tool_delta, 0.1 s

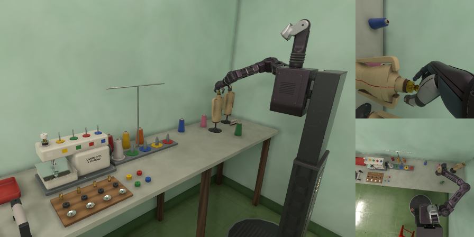R 334 307 1686, 21 73 65, -94 -2 34, 24, tips 12 14 105, 13 64 105, 6 37 61, -9 34 52, -18 33 48. Base. Camera 625, 1 30 95, 100 -5 0

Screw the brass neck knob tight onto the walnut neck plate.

R500498500471484473499t500500500i499500500m500500501r500500502l501499502 B500500500
